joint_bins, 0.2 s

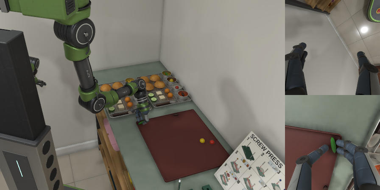R joints 24 2 80 -34 -92 -73, 398 -422 879, 5 5 -100, 64 77 7, 20, tips 0 -19 145, 12 18 147, -12 18 147. L joints 9 -9 101 -10 -108 -14, 414 293 927, 37 7 -93, -93 11 -36, 126, tips 0 75 145, 12 -74 147, -12 -74 147. Torso joints 823. Base. Camera -820 -727 2002, 78 20 -59, 26 -96 3

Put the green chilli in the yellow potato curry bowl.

129 128 126 128 130 128 40 128 128 128 128 128 128 128 128 128 128 128 128 128 128 128 255 128 128 128 128 128 128 128 128 128 128 128 128 128
